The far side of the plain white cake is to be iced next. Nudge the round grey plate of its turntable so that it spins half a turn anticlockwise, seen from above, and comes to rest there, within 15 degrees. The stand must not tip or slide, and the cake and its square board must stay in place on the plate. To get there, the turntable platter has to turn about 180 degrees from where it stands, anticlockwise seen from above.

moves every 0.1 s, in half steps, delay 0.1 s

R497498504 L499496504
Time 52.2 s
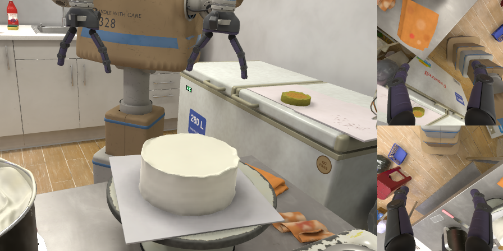C521 R432552482500600500596500470126t500426646i500574647e391470517 L522546471500600500404500529126t500575646i500426647e565460503

L500496500498498500500
L504492489495490503500
L513486470490478510500
L527480448482462519500e540524525
L543478430477448524500e549534533
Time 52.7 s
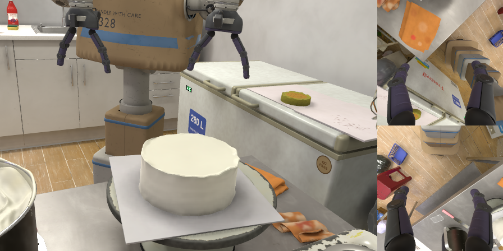C521 R432552482500600500596500470126t500426646i500574647e391470517 L524545468496600496402497521126t500575646i500426647e568462505

L559476417475438528500e557550532
L579482410476426534500e563568533
L591496412479420539500e560584529
L596518417485418540500e552600517
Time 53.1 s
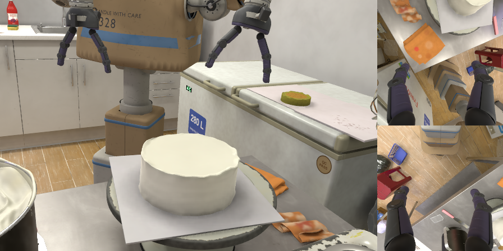C521 R432552482500600500596500470126t500426646i500574647e391470517 L536541450481595475406475478126t500575646i500426647e580473513

L593544423491418541500e538608503
L573570430497424538500e524616488
L548590437506430534500e506616468
R497498504 L516598442511440528500e488606451
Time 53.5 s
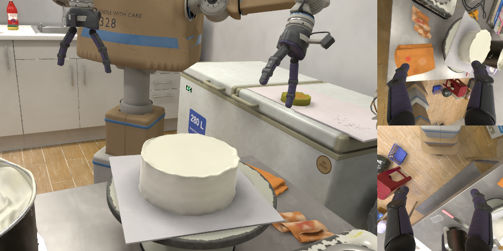C521 R432552482500600500596500471126t500426646i500574647e391470517 L556550432473585455445448434126t500575646i500426647e589496514

L491600448514450523500e473594445
L468586450514462515500e460574436
L455576456515470509500e453556433
L454554463511478504500e453536441
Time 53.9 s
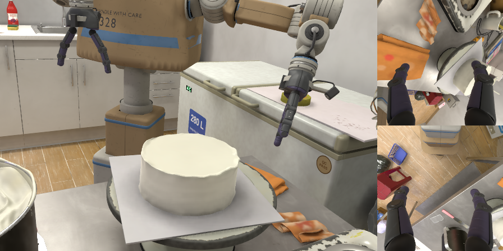C521 R432552482500600500596500470126t500426646i500574647e391470517 L555572419474585455483450415126t500575646i500426647e584516502

L458536472508484499500e458526452
L465524480507488497500e464516461
L476512488503492496500e476506473
L489502496500496498500e488502488
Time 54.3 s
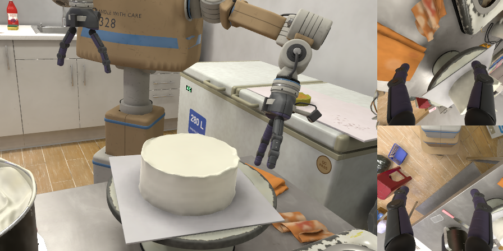C521 R432552482500600500596500470126t500426646i500574647e391470517 L547582412478589459495457410126t500575646i500426647e576522492

Le493502493
hold
hold
hold
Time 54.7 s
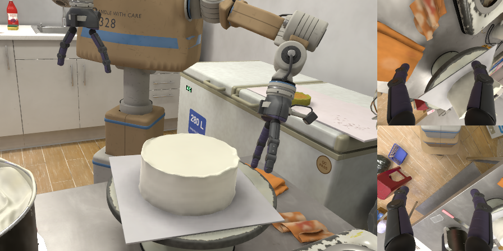C521 R432552482500600500596500470126t500426646i500574647e391470517 L546582411479589459497458410126t500575646i500426647e575522491

hold
hold
L497492508
hold
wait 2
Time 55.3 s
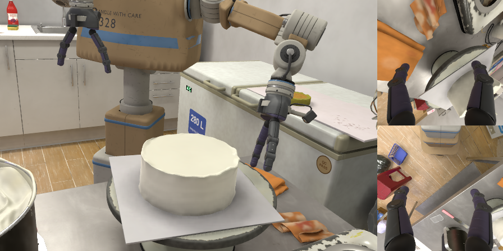C521 R432552482500600500596500470126t500426646i500574647e391470517 L545582412479589459497457410126t500575646i500426647e575522491

L501510504
L503524505
L504528503
L500522502
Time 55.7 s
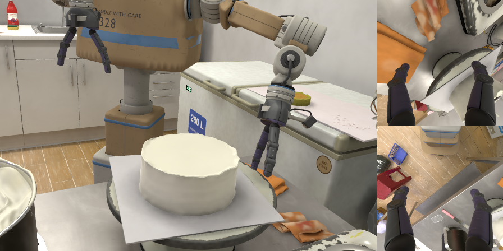C521 R432552482500600500596500470126t500426646i500574647e391470517 L546586412479589459496458410126t500575646i500426647e575523492

L497516504
L497510504
hold
hold
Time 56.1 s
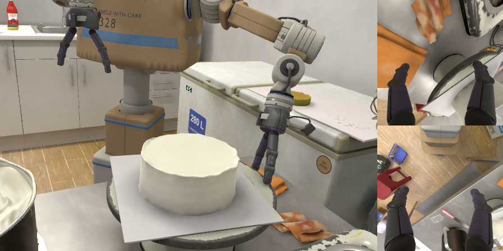C521 R432552482500600500596500470126t500426646i500574647e391470517 L546589411479589458497457410126t500577645i500426647e575524492

Lt500497501
Lt500496502
L499498508502500500500
L494496521508500503500t500495502
L489494537513500506500
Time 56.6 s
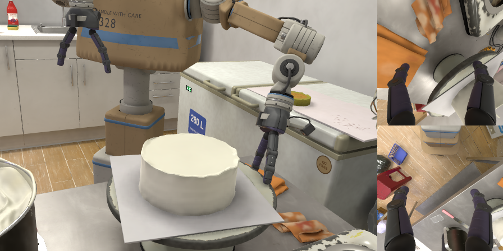C521 R432552482500600500596500470126t500426646i500574647e391470517 L546589412479589459497457410126t500577645i500426647e575524492

L482490554517502509500t500494502
L476488567521504510500
L462486577525506510500t500494502e508476501
L449486580526506513500e507470497
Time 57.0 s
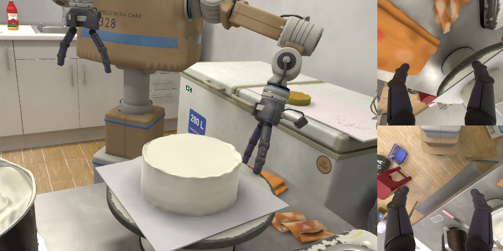C521 R432552482500600500596500470126t500426646i500574647e391470517 L542587423472591469498467405126t500575646i500426647e578523495

L440486575524508512500t500495502e501478494
L429490569523510510500e494484489
L421494555519510507500e483494479
L415494542515510507500e476502473
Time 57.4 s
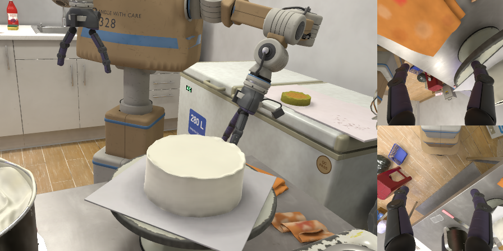C521 R432552482500600500596500470126t500426646i500574647e391471517 L528584438464592484495480402126t500574646i500426647e579517495

L408498528511510506500e466504462
L406500516509506506500e459506456
L402502501505504505500e450506451
L403502487503500505500t500496502e438512447
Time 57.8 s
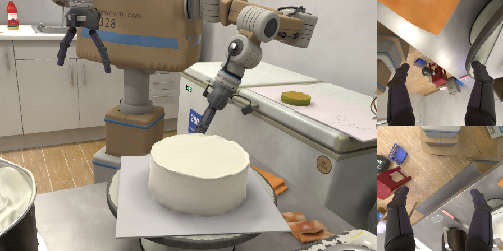C521 R432552482500600500596500470126t500426646i500574647e391471517 L508583442459591490491485402126t500574646i500426647e574517489

L403504473501496504500
L407506461499492504500
L409506450497484504500
L415508440495478503500
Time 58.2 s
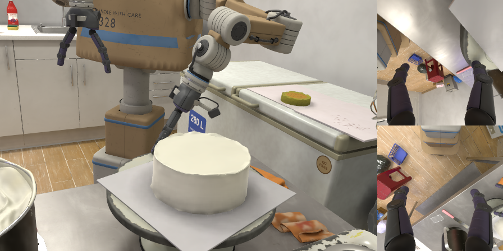C521 R432552482500600500596500470126t500426646i500574647e391470517 L488584434456589486495483402126t500575646i500426647e561520479

L423508430495472505500
L432508425495468507500
L446506428495464505500
L455506431495462505500
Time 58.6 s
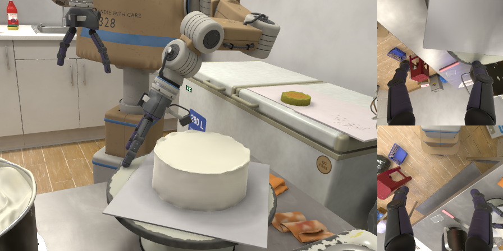C521 R432552482500600500596500470126t500426646i500574647e391470517 L473585417457586473516478404126t500576646i500426647e545522471

L464506437495462507500
L473504447497466508500
L479504456499470506500
L485502467499476504500
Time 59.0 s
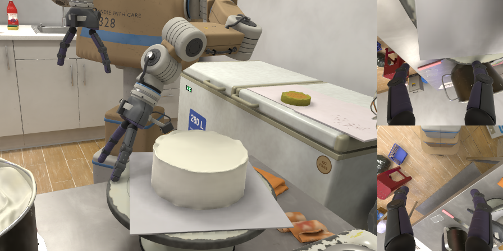C521 R432552482500600500596500470126t500426646i500574647e391470517 L466585403462583459542476412126t500576646i500426647e534524469

L493502484500486502500t500494502
hold
Lt500494501
Lt500494501
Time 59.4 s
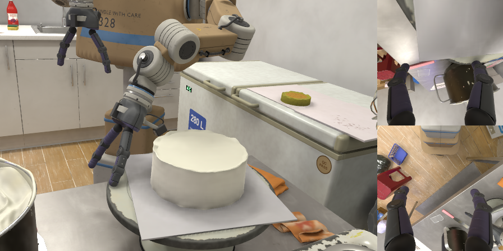C521 R432552482500600500596500470126t500426646i500574647e391470517 L465585399465582454549475417126t500575646i500426647e530524468

hold
Lt500495502
hold
L499498504
L499496504
L499496504t500496502
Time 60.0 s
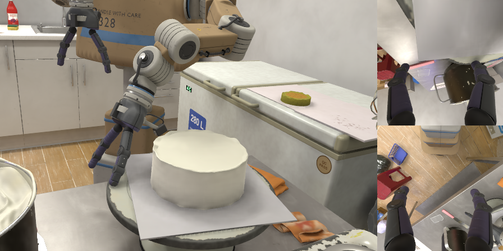C521 R432552482500600500596500470126t500426646i500574647e391470517 L465586399465582454550475417126t500574646i500426647e530524468

L499494506
L499494506
L499492504t500498501
L499484504t500499500
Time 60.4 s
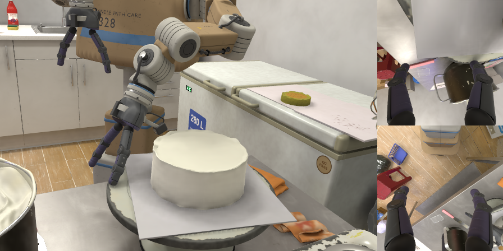C521 R432552482500600500596500470126t500426646i500574647e391470517 L465585399464582455549476417126t500571647i500426647e530524468

L497474504t500501500
L495464507t500503499
L489458514t500504499
L484444520
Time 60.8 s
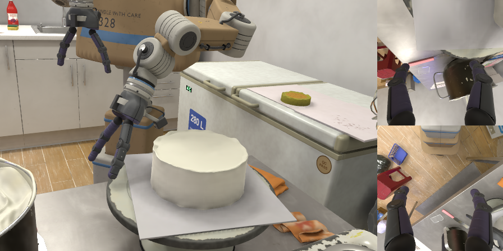C521 R432552482500600500596500470126t500426646i500574647e391470517 L464580399464582455549476416126t500572647i500426647e530521467

L478428523
L475424524
L478428523
L485444518
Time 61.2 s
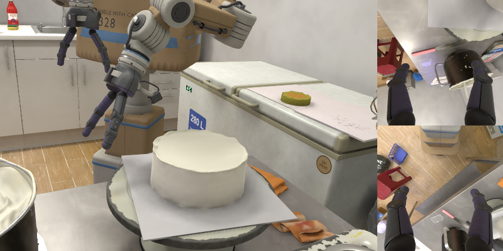C521 R432552482500600500596500470126t500426646i500574647e391470517 L460567403464582455549476416126t500575646i500426647e528515466

L490464512
L494480509
hold
hold
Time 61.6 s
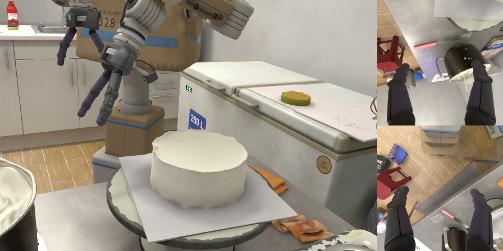C521 R432552482500600500596500470126t500426646i500574647e391470517 L458559406464582455549476416126t500575646i500426647e526511466

hold
hold
hold
hold
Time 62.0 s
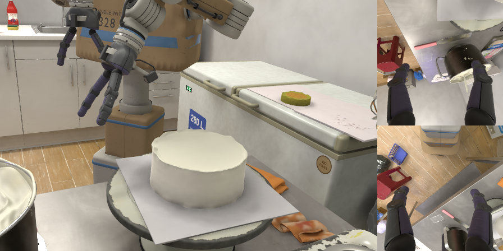C521 R432552482500600500596500470126t500426646i500574647e391470517 L458559406464582455549476416126t500575646i500426647e526511466

hold
hold
hold
hold
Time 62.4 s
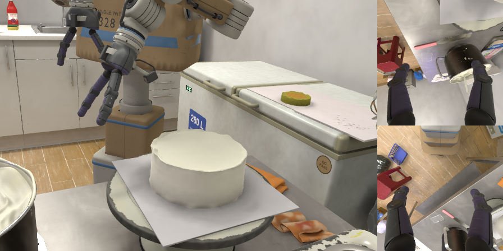C521 R432552482500600500596500470126t500426646i500574647e391470517 L458559406464582456549476416126t500575646i500426647e526511466

hold
hold
hold
hold
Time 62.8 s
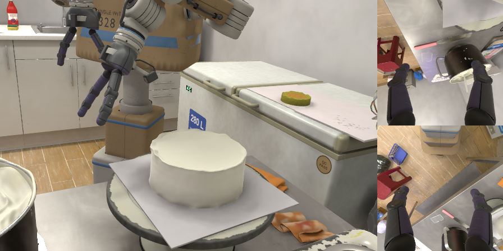C521 R432552482500600500596500470126t500426646i500574647e391470517 L458559406464582456549476416126t500575646i500426647e526511466

hold
hold
hold
hold
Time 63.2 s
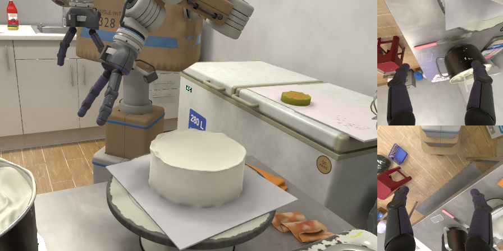C521 R432552482500600500596500470126t500426646i500574647e391470517 L458559406464582456549476416126t500575646i500426647e526511466

hold
hold
hold
hold
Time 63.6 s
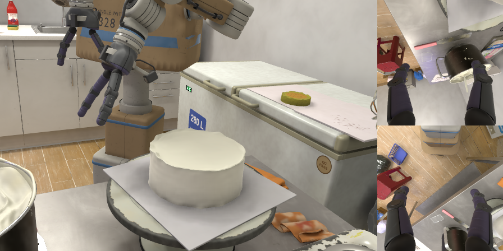C521 R432552482500600500596500470126t500426646i500574647e391470517 L458559406464582456549476416126t500575646i500426647e526511466

hold
hold
hold
hold
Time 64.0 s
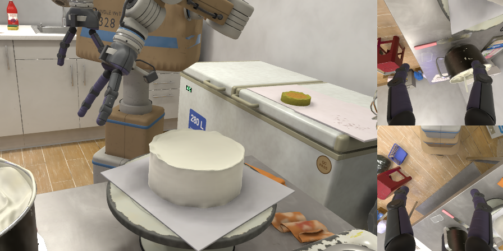C521 R432552482500600500596500470126t500426646i500574647e391470517 L458559406464582456549476416126t500575646i500426647e526511466

hold
hold
hold
hold
